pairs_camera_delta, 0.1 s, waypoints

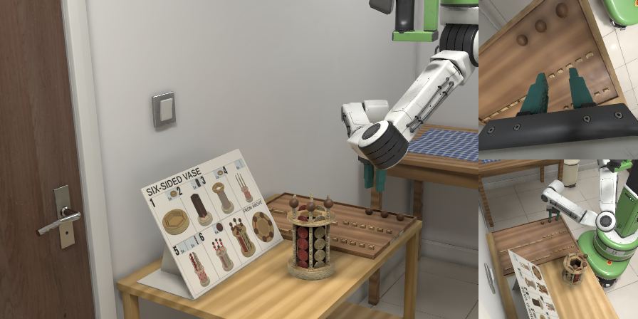R 407 79 1962, 4 96 28, 55 21 -81, 35. Base. Camera 774, -3 -96 -28

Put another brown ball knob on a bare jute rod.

position x=+45 y=+38 z=+68 rotation rx=+0.1 ry=+4.6 rz=+1.4 | base forward=+0 left=+0 turn_left=+0.0
